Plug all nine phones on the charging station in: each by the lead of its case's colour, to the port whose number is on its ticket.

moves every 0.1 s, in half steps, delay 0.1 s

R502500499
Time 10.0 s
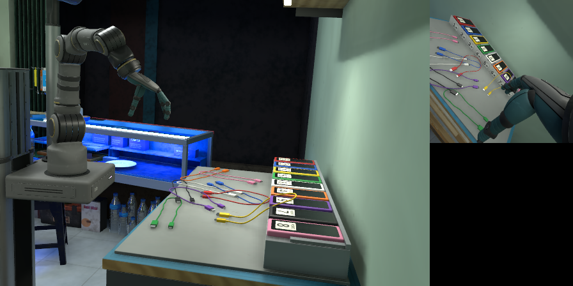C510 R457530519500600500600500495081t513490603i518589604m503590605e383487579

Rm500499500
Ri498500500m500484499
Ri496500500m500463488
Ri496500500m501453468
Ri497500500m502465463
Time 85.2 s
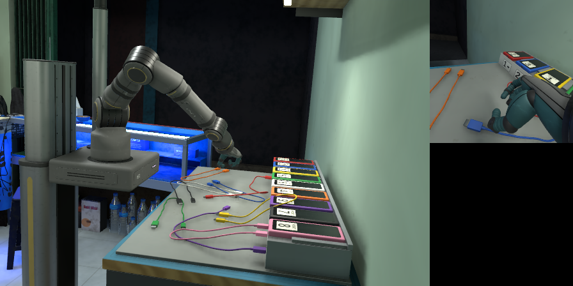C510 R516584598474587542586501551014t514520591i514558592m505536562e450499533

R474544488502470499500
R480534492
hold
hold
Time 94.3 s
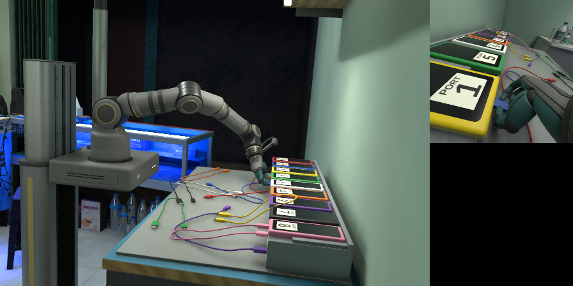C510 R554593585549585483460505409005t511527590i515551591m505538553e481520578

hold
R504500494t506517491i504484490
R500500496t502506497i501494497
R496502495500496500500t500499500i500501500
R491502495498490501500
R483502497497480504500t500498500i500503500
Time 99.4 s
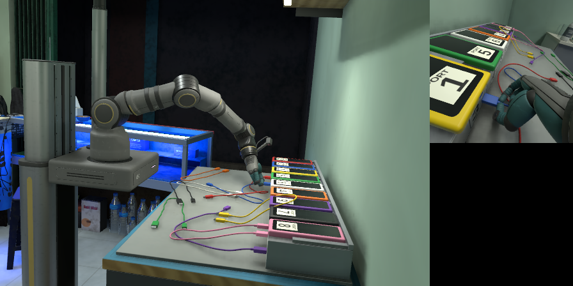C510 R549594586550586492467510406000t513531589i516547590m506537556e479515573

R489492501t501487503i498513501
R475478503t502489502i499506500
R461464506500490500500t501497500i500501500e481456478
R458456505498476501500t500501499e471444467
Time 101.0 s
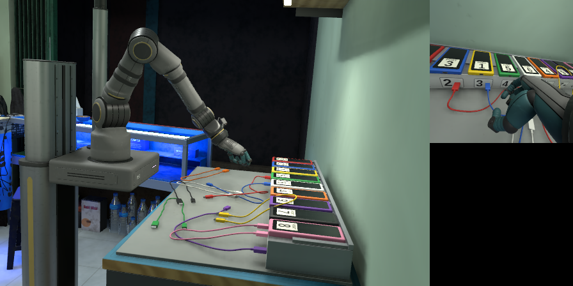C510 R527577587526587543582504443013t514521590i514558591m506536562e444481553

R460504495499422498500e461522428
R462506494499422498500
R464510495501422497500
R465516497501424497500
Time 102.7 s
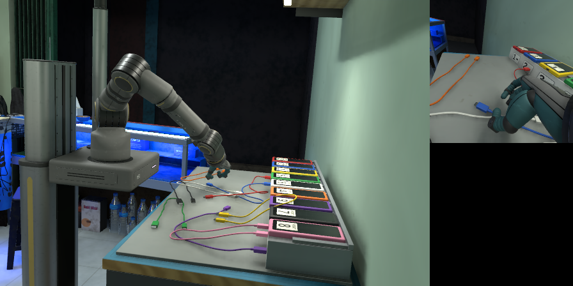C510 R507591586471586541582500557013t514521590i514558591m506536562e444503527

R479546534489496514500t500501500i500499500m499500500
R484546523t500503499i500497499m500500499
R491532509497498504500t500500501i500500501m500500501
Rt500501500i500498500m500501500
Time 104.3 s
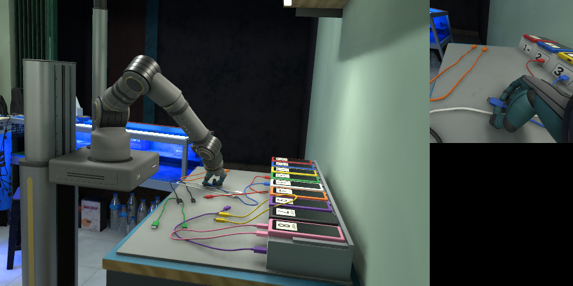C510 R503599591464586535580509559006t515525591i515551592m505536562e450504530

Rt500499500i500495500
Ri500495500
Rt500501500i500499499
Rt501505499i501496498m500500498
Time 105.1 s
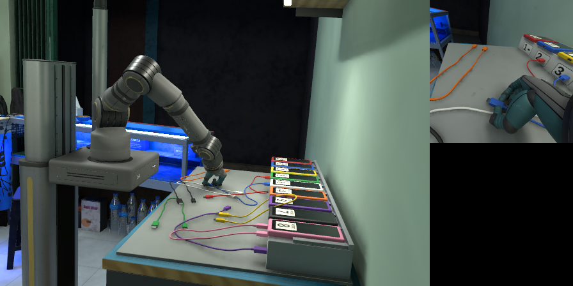C510 R503599591464586535580509559003t515526590i515547592m506536559e450504530

R506460504500506500500
R513444505500520500500t501507497i501493496m500500497
R518442509502538499500t500504499i499495498
R522446514502556499500t500503499i499496498m500500498
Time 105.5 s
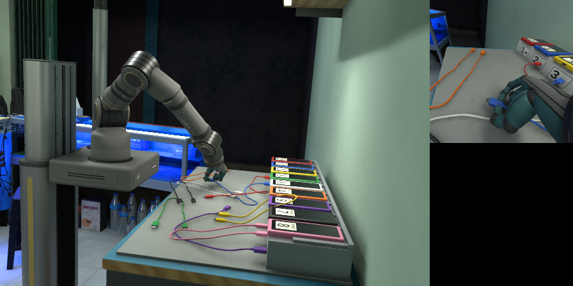C510 R505592592466587537584509554003t515526590i516547592m506536556e447497533

R525454515501568497500m500501499
R531462518501574497500
R534468521501574497500t500504498i501495497m500501499
R539476526501574497500t500505498i501494496
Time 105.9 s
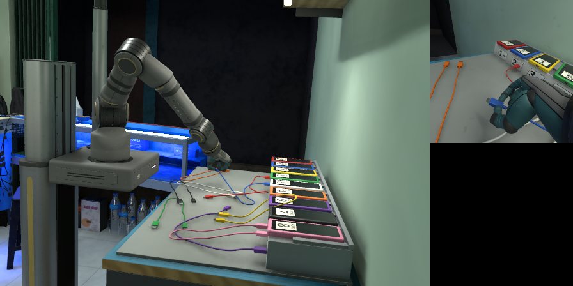C510 R510584595485587548598508516003t515526590i515547592m506537555e442489538

R541484529499574498500t500506498i501493496m500500499
R540490532498576496500i502492496m500500499
R538494533498576496500t501507497i502492495e541480578
R537496531498576496500t501508497e548496568
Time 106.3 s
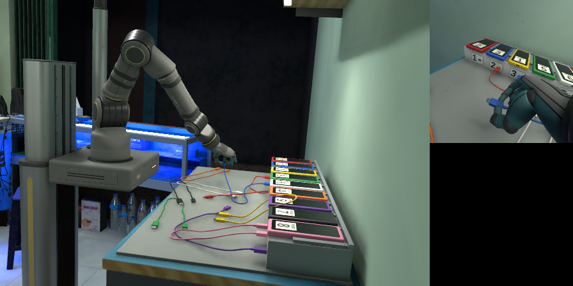C510 R518581601509587549595507471003t514526590i516547592m506537553e447483551

R537498531498574496500
R537500531496574497500
R537502531497576499500i500492495
R537502531497576499500
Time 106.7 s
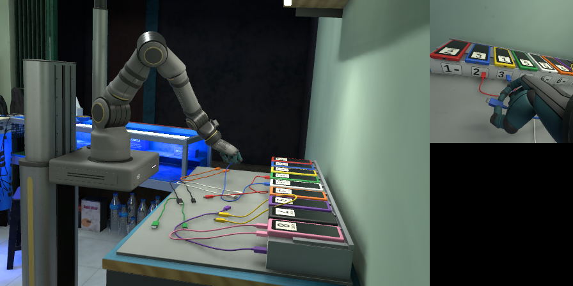C510 R525581606531587539573505432003t514526590i517547592m506537553e457486561

R537502531497576499500
R539502530497574499500
R541502529497574499500t501507497i502493496e566572568
R543502526497576499500t501506497e561580573
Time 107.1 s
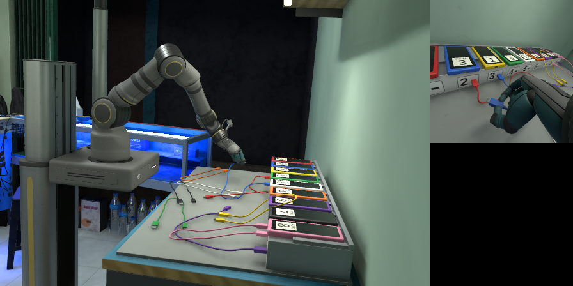C510 R532582611545587520534503406003t514526590i515547592m506537553e469496573

R547502524496574500500t501505498i501494497
R551502518496566500500t501506497
R554502512497554499500i501493496
R559502503499536498500t501507497i502492495
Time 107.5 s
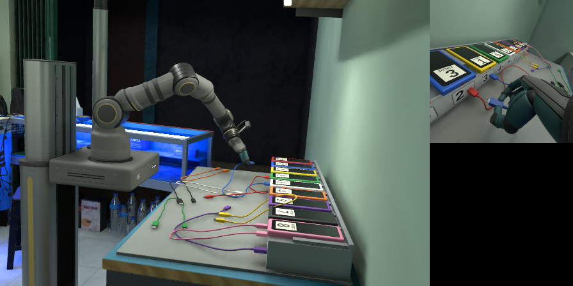C510 R541582615549587497492501400003t514526590i516547592m506537553e477511586

R556502498t501508497
R539500494499506498500
Ri499492495
Rt501505498i498494497
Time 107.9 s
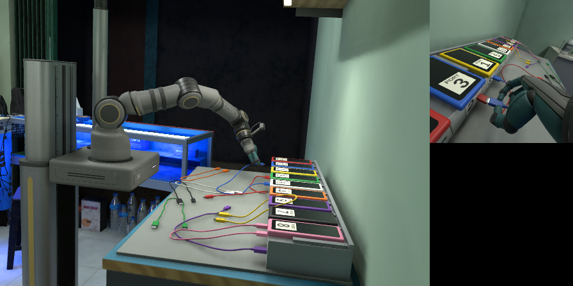C510 R549583615548587490480500402003t515526590i518547592m506537553e479518592

Rt500503499i498496498
Rt501503499
Rm500500501
hold
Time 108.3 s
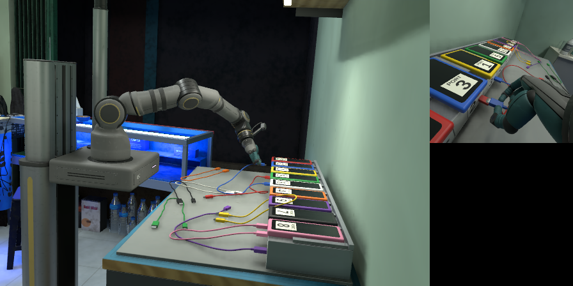C510 R549583615548587490480500402004t515526590i515547593m506537553e479518592

hold
R500498496
hold
hold
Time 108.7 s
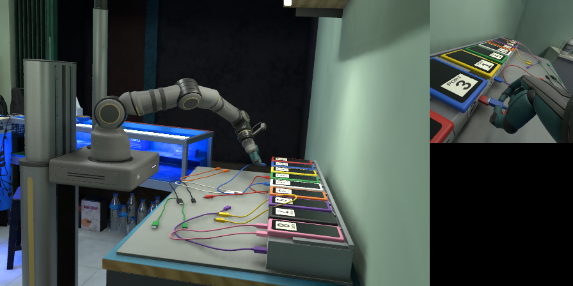C510 R549583614549587490480500402004t515526590i515547593m506537554e479518591

hold
R512498497498502496500
R524498495496504495500
R524498495
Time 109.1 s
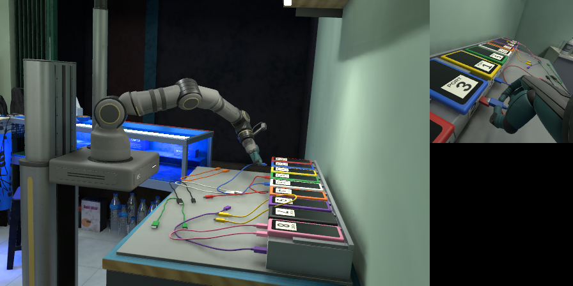C510 R551583614550586489479500402004t515526590i515547593m506537554e479519593

R518498496
R512498497
R509498496
R509498496
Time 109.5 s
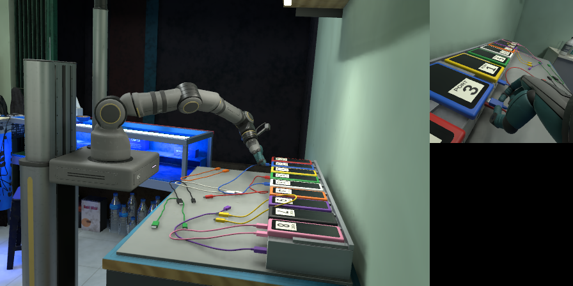C510 R554583614550586488478499402004t515526590i515547593m506537554e479522595

R509498496
R509500496
R510500498
R510500498
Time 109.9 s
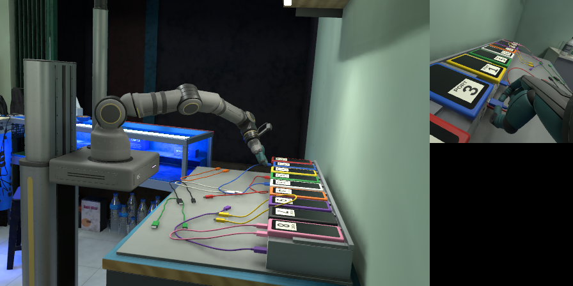C510 R556583613550586488478499402004t515526590i515547593m506537554e479523596

R510498498
hold
hold
Rt499504499i501495497
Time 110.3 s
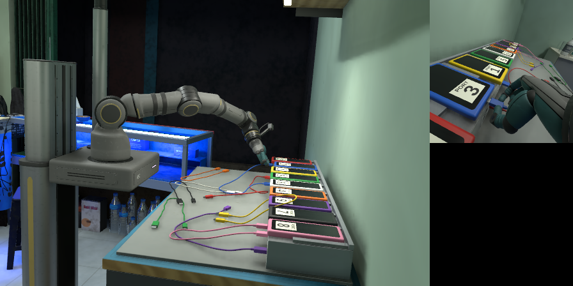C510 R557582613550586488478499402004t515526590i515547593m506537554e479524596

Ri501494496
Rt500505498i501493496m500500499
R501500497500502500500t501508496i502491494
Rt502515492i503486490m500500501
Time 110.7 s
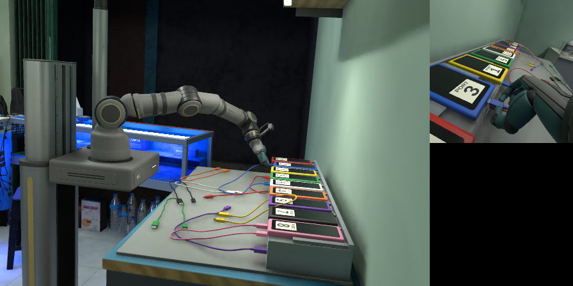C510 R557582613550586488478499402003t514526590i515547592m506537553e479524596

R503500496t503519489i504482486m500500501
R505498497500504500500t503521488i504480484m500501500
R507498497502508499500t504522487i505479483m500500499
R510498498502512499500m500500499
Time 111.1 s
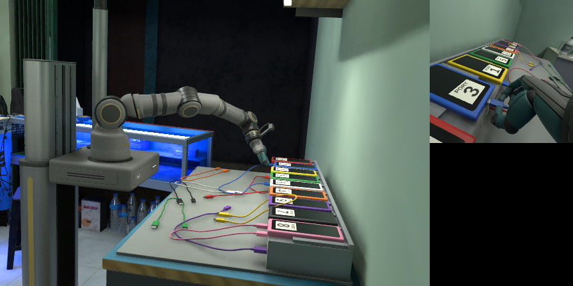C510 R557582613550586486475499403003t513527590i516547592m506538554e479526598

R512498497504514498500
R512498497505514497500
R511498495507514497500
hold
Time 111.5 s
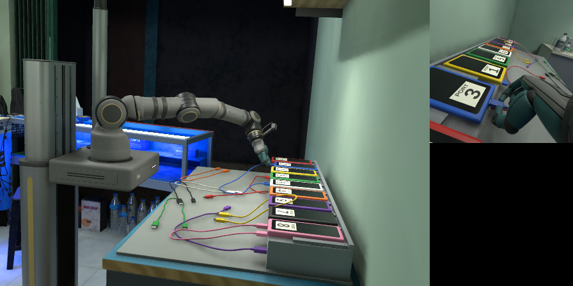C510 R558582613549586485468502405003t513527590i515547593m506538553e477532603

hold
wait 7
Rt504513494i503487491
R500500496t500501499i500498499
Rt500499500i500501500
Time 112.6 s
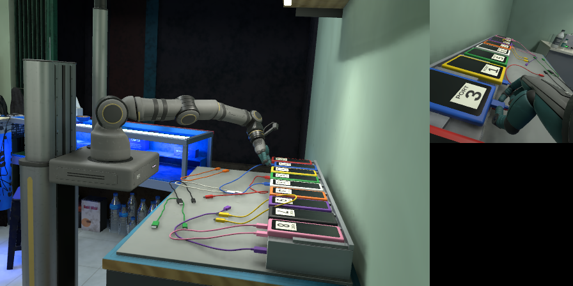C510 R559582613550585485466503406003t512527590i515547593m506538553e477533603

Rt500498500i500502500
R496500500500494500500t500497500i500502500
R490502502499486503500t500497500i499503500
R480502505497474504500t501496500i499506499m500499503
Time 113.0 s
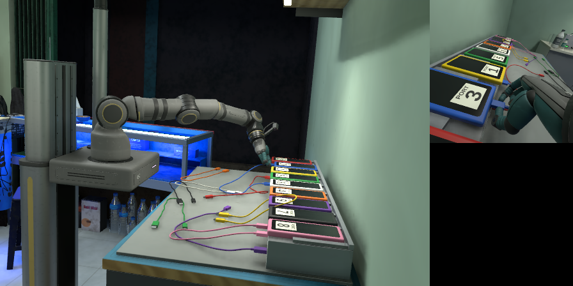C510 R559582613550585485468503405006t511525590i515550593m506538553e478529600

R476502505498468505500t502499500m500499506
R479500503497476504500t503501500i500502499m500499506
R488500499499488503500t502502500m500500505
Rm500500504
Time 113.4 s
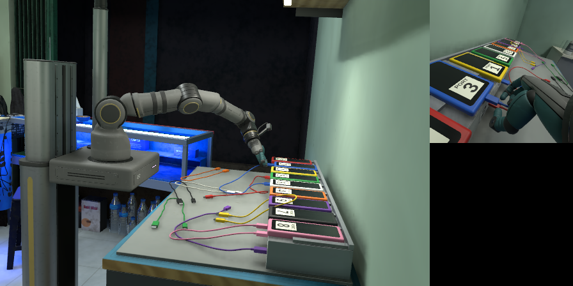C510 R555583614550586492483500401010t514523590i515554592m506536559e479521593

hold
hold
Rt501504501i501495500
R499500498501498502500
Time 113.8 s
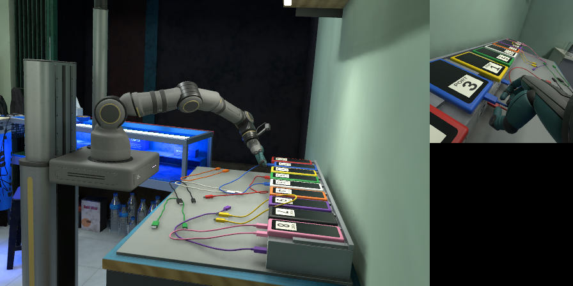C510 R555583614550586492483500401007t514525590i515553592m506536562e479521593

Ri500495500
Rt500502500i500495500
Rt500502500i501495500
R501498497t500503499i501495499
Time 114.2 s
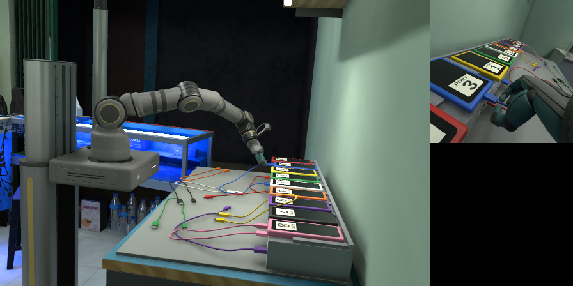C510 R555583614549587493484500401000t515528591i516547592m506536562e479520593

Rt500504500i500500499
R504498498t500499500i500499500
R505500497t501506496i501493496m500500499
R507500497502502499500t502513492i503486491m500500497
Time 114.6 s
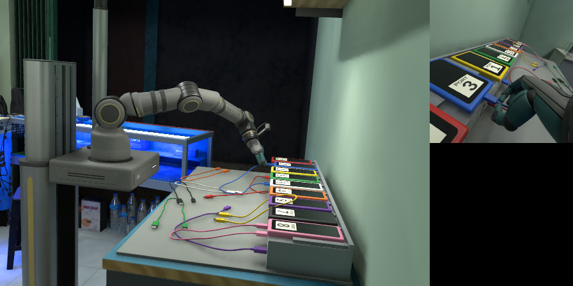C510 R555583614549587493484500401000t515530590i516545592m506536562e479521593

R510500498504506498500t503518488i504482487
R513498498505510497500m500500497
R515498499506512499500t503516490i504484489m500500497
R519498498506512499500
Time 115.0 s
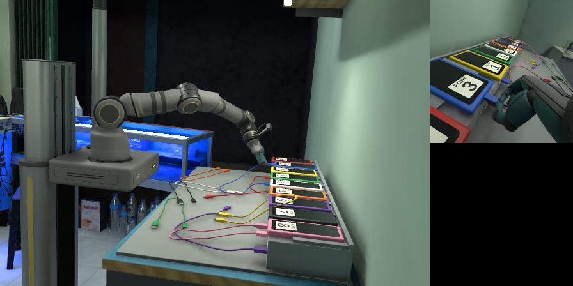C510 R555583614549587492479503402000t515532589i516544591m506536558e479523594

Rm500500497
R519500498504504498500t503516490
hold
R518500496m500500498
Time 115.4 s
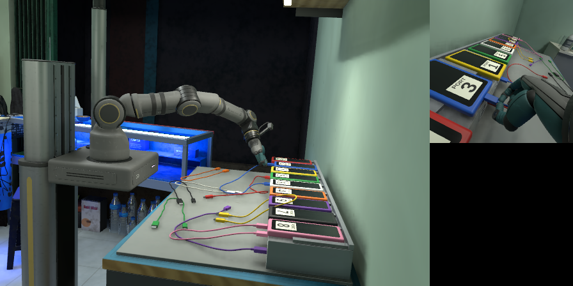C510 R555583615549587492476505403000t514533589i516545591m506536555e479524596

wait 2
Rt503514492i504484490m500501499
Rt502512493i503486492
R518500496t502510494i503487493m500501499e495500513
R516500497t502509495i503488494e494496516
R510498498t501504498i501494497m500500502e494488510
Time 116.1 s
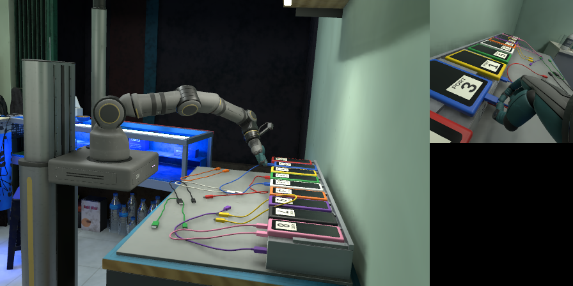C510 R555583615549587492476505403000t514533589i516545590m506538553e478523597

R502498499t500496501i499505500m500499506
R499500498t500489502i499512501
R497498499t500488502i498512501m499500505
R482486500t501488502i499510501m499500505
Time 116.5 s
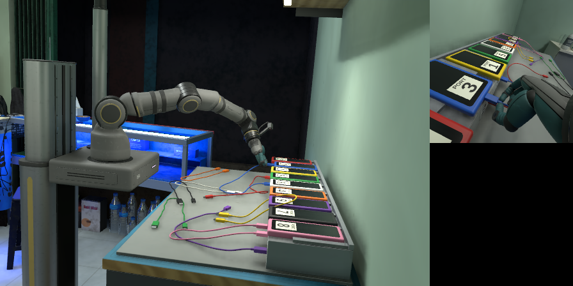C510 R556583615549587493476505403005t514527590i515553591m506537558e478521596

R466474503500498500500t500496500i499504500
R455466495500486500500i500501500m500500502
R456468483499468503500i500499500
R464476471499448503500
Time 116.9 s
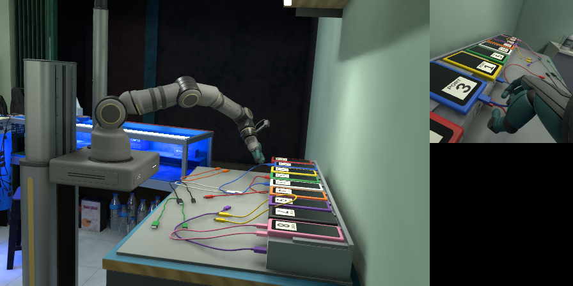C510 R550579615550587495481505402015t514520591i514559592m505537562e476510590

R470486465500434504500
R475494466498426505500
R477496465498424505500
R478498464497424504500
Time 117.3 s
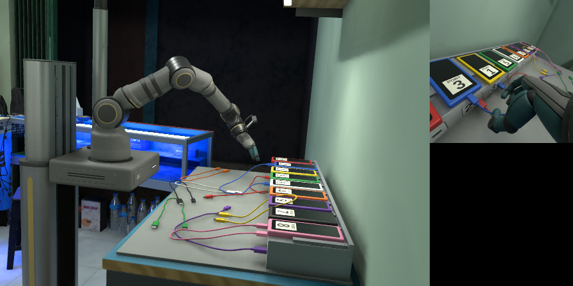C510 R545577610546588513520504402014t514521591i514558592m505537562e469495577

R480500463497424504500
R482500462497422504500
R483500464497422504500
R481500465497422504500e452472450
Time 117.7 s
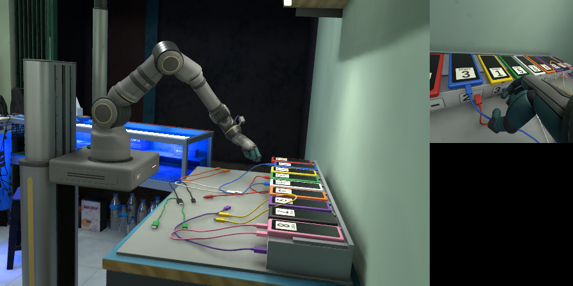C510 R541577604534589531562503422014t514521591i514558592m505537562e459486567

R481500465496422502500e458480454
R481500465496422502500e464486457
R484500466496424502500
R485500467496424502500
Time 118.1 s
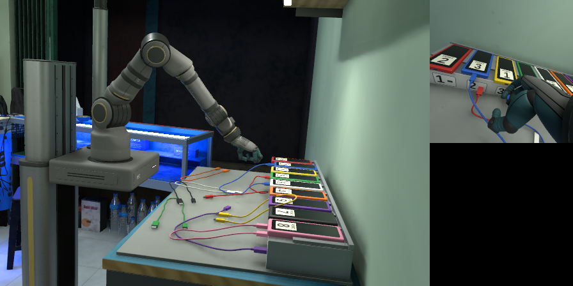C510 R537577599515590540591503459014t514521591i514558592m505537562e453483560

R486498467497424499500
R485496467497422499500
R484498466497422499500
R482500467497422499500
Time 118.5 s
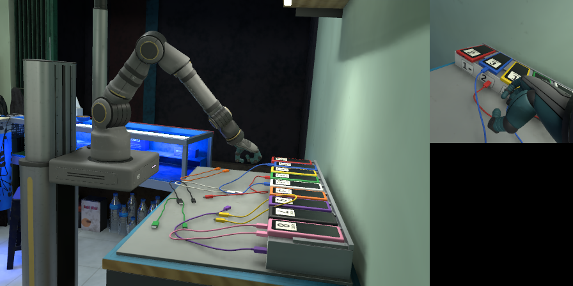C510 R534577593496591541600502505014t514521591i514558592m505537562e452483560

R482502467497422499500
R483500468497422499500
R483500468496424497500
R483498468498424496500
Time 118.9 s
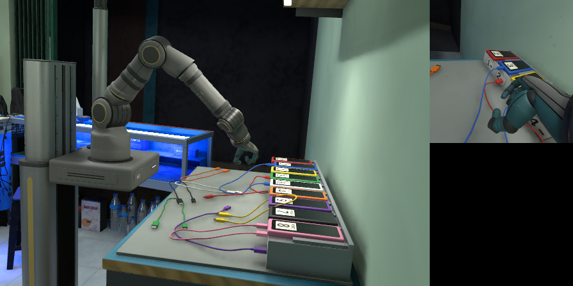C510 R531577587479592532586501551014t514521591i514558592m505537562e457488556

R482500467498424496500
R483500468499422498500
R483500468499424498500
R480498467501428497500
